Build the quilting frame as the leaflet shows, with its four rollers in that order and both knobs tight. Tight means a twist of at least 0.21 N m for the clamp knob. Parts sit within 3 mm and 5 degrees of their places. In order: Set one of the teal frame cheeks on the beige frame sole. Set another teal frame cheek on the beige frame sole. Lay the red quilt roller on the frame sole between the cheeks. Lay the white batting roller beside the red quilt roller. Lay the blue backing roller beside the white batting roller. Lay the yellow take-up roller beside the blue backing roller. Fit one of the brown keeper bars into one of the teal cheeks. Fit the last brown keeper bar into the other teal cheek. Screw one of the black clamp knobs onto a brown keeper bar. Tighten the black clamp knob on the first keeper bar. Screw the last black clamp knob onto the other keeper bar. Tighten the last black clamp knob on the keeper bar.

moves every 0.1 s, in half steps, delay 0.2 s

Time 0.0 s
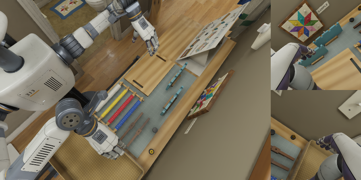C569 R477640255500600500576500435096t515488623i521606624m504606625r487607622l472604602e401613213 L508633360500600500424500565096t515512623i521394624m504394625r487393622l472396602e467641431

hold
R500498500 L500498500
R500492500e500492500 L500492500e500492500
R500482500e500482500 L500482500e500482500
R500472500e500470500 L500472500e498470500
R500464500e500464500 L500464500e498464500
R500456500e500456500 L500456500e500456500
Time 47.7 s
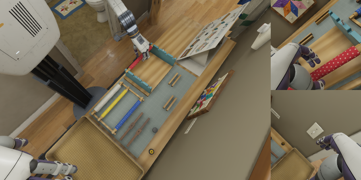C569 R457570243500600500590500456096t515488623i521606624m504606625r487607622l472604602e378553201 L504669372500600500423500563038t515479624i524427626m506427625r490459563l478460557e442608457

L421492403r500500502
L417502397r500500502
L414508395l501501501
L415510397
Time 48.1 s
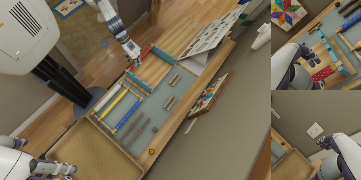C569 R457570243500600500590500456096t515488623i521606624m504606625r487607622l472604602e378553201 L489667354500600500423500563038t515479624i524427626m506427625r490459565l478460559e438624445

L415512397500498500500
L415514399
L415520397
L421530403
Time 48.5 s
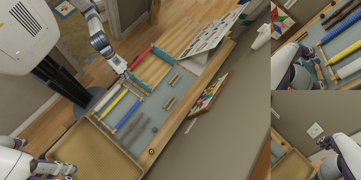C569 R457570243500600500590500456096t515488623i521606624m504606625r487607622l472604602e378553201 L472669333500600500422500562038t515479624i524427626m506427625r490459566l479461560e428640425

L431546415
L445556437e467514456
L467558464
L488546488
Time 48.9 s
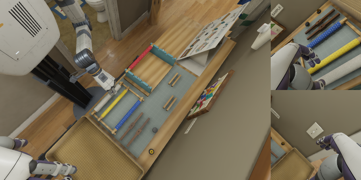C569 R457570243500600500590500456096t515488623i521606624m504606625r487607622l472604602e378553201 L457677316500600501422500562038t515479624i524427626m506427625r490459566l479461560e418646410

L498524498
hold
L500500500
hold
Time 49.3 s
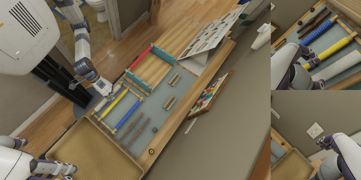C569 R457570244500600500590500456096t515488623i521606624m504606625r487607622l472604602e378553201 L456683314500600501422500563038t515479624i524427626m506427625r490459566l479461560e418646409

L500502500
L500518502498502500500
L500536502
L498546504
